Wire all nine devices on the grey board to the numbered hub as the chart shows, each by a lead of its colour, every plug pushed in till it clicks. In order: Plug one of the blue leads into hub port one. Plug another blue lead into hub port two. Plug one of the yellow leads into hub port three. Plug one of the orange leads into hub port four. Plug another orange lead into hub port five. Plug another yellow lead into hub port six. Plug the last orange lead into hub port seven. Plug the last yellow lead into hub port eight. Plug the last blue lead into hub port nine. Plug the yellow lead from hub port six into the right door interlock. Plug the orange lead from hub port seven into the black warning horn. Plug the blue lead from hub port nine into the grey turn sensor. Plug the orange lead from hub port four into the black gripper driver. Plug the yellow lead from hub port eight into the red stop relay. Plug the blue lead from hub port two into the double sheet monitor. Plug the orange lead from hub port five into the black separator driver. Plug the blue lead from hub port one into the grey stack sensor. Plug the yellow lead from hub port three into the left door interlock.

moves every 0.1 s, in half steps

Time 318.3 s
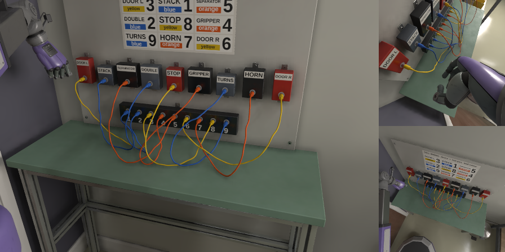C526 R383576516469583546584547472006t517530604i518566605m506536587r491531578l482532570e378526473

Rl500500501
hold
hold
hold
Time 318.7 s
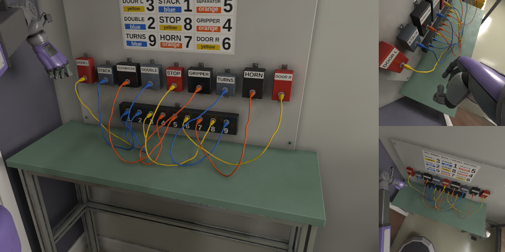C526 R383576516469583546584547472006t517530604i518566605m506536587r491531578l482532570e378526473

hold
hold
hold
hold
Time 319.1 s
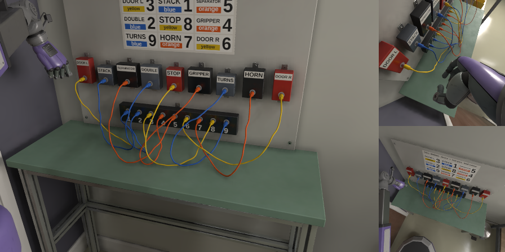C526 R383576516469583546584547472006t517530604i518566605m506536587r491531578l482532570e378526473

done
